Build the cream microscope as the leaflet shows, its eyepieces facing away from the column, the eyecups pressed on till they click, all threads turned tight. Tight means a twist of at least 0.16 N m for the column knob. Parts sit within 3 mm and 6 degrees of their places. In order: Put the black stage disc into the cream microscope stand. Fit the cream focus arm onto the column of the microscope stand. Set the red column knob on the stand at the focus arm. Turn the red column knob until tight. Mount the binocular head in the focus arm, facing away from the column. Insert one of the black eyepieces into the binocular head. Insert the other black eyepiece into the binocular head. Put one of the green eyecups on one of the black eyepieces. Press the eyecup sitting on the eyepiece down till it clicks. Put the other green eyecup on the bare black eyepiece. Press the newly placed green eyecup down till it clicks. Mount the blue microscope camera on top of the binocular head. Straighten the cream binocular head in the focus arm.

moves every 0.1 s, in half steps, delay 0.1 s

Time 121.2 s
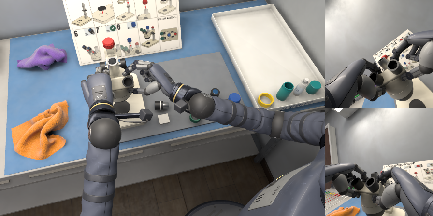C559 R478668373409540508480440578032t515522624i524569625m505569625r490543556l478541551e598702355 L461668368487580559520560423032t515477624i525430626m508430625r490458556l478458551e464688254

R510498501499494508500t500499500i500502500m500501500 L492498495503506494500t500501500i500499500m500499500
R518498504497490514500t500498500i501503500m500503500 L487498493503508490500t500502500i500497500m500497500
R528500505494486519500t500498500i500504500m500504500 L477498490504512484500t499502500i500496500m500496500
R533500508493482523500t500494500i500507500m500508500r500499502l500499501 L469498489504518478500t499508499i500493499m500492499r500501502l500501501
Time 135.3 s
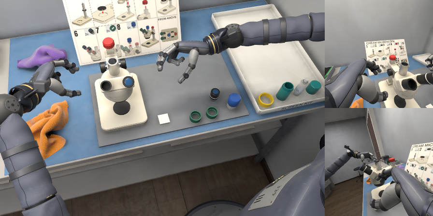C559 R511670382455553428411474536054t515512625i524581626m506582626r490540566l479539560e628629395 L441661367557575534525524406056t515489624i524418626m506417626r490460566l479461560e451664264

R537536532509478471500
R533532530509480473500
R529528527507482475500
R522522520504486480500
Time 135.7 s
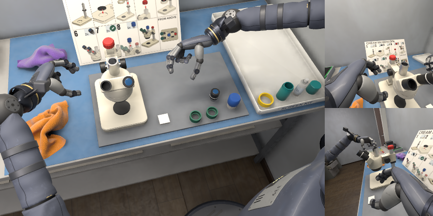C559 R520678389479564426403493521054t515512625i524581626m506582626r490540566l479539560e622622395 L441661367557575534525524406056t515489624i524418626m506417626r490460566l479461560e451664264

R515514514503490488500
R508506505
hold
R500500498500500498500
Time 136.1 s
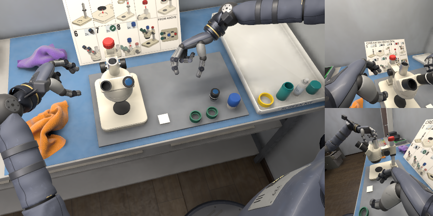C559 R523680392489566426401500515054t515512625i524581626m506582626r490540566l479539560e620622395 L440661367557575534525524406056t515489624i524418626m506417626r490460566l479461560e451664264

R500500500
R500500500500500500500
hold
hold
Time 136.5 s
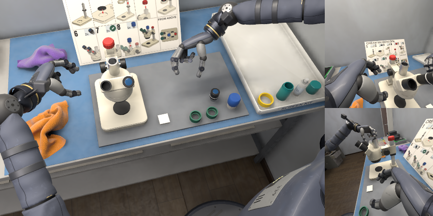C559 R523680392489566426401500515054t515512625i524581626m506582626r490540566l479539560e620621395 L440661367557575534525524406056t515489624i524418626m506417626r490460566l479461560e451664264

R500502500e498496500 Le502496498
Re494492501
Re496492502 L500502500e502492496
Re498494502 Le502492496
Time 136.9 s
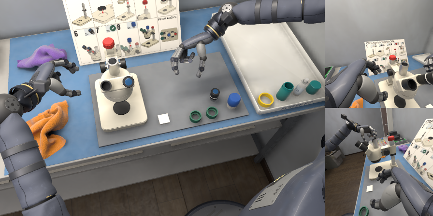C559 R523681392489566426401500515054t515512625i524581626m506582626r490540566l479539560e619620395 L441662367557575534525523406056t515489624i524418626m506417626r490460566l479461560e451663263

Re496490502 Le504488496
Re494488501 Le506486497
Re494486501 Le507484495
Re494486501 Le507482495
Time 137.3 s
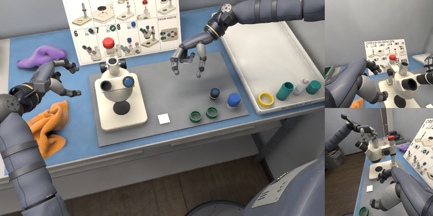C559 R523680392489566426401500515054t515512625i524581626m506582626r490540566l479539560e618618396 L441661367557575534525524406056t515489624i524418626m506417626r490460566l479461560e453660263

Re492484501 Le507480495
Re492484501 Le509478495
R500502498e492484501 Le508476497
Re490484501 Le508476497
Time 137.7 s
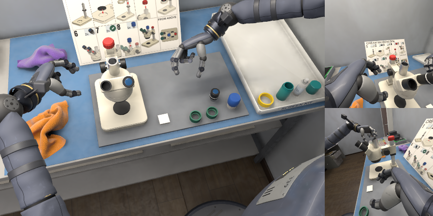C559 R523681392489566426401500515054t515512625i524581626m506582626r490540566l479539560e616614396 L440662367557575534525523406056t515489624i524418626m506417626r490460566l479461560e454655262

Re490484501 Le508476497
Re490484499 Le508476497
Re490486499 Le510476499
Re490486499 Le510474499
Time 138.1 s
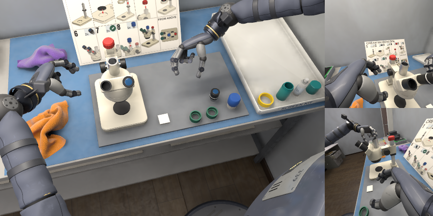C559 R523681392489566426401500515054t515512625i524581626m506582626r490540566l479539560e614611396 L441662367557575534525524406056t515489624i524418626m506417626r490460566l479461560e456649261

Re488484499 Le510472499
Re488484499 Le510472501
Re488486497 Le510472501
Re488486497 Le510472501
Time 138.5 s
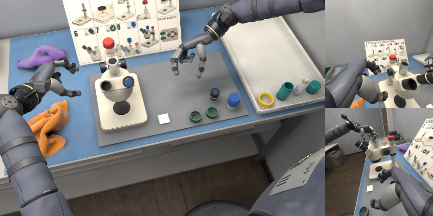C559 R523681392489566426401500515054t515512625i524581626m506582626r490540566l479539560e611608396 L440662367557575534525523406056t515489624i524418626m506417626r490460566l479461560e458643262

Re488486497 Le510472503
Re488486495 Le510472503
R500498500e488486495 Le510470505
Re488488495 Le510474505
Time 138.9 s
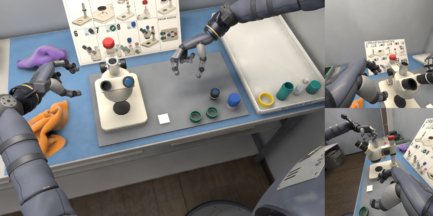C559 R523681392489566426401500515054t515512625i524581626m506582626r490540566l479539560e609605395 L440662367557575534525523406056t515489624i524418626m506417626r490460566l479461560e460637262

Re490492495 Le508480505
Re494494495 Le506484503
Re494494497 L500498500e504486502
Le502488502
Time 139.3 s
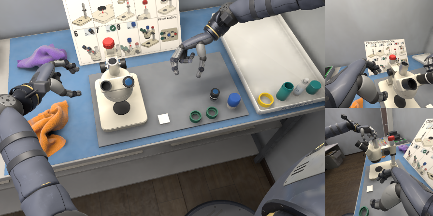C559 R523681392489566426401500515054t515512625i524581626m506582626r490540566l479539560e607603394 L441662367557575534525523406056t515489624i524418626m506417626r490460566l479461560e462633263

R500498500 L500496500
hold
L500498500
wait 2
R514504503500502500500
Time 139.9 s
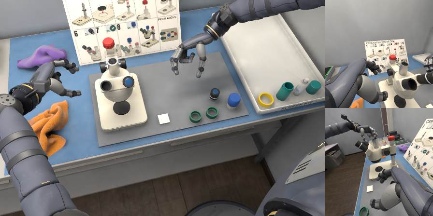C559 R523680392489566426401500515054t515512625i524581626m506582626r490540566l479539560e606603394 L441662367557575534525524406056t515489624i524418626m506417626r490460566l479461560e462632263

R531510507500504500500
R555518510500506500500
R575526514502508500500
R591534518502510500500
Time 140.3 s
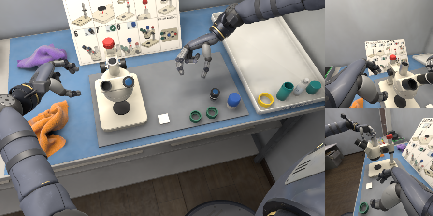C559 R532684393486567427402500519054t515512625i524581626m506582626r490540566l479539560e616604393 L440662367557575534525524406056t515489624i524418626m506417626r490460566l479461560e462632263

R593536518500512500500
R577540510500510500500
R556542500500506500500
R529538495500504500500
